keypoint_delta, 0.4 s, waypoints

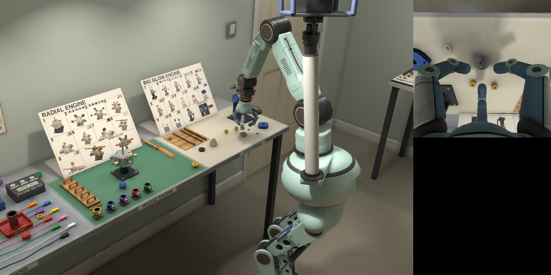R 207 1015 1981, 0 100 1, -96 0 -27, 46, tips 0 -31 132, 27 15 133, -27 15 133. Base. Camera 1871, 1 48 88, 100 -2 0

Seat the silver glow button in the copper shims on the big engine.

R500553502495499500504499502t500500500i500499500m500500500 B500500500
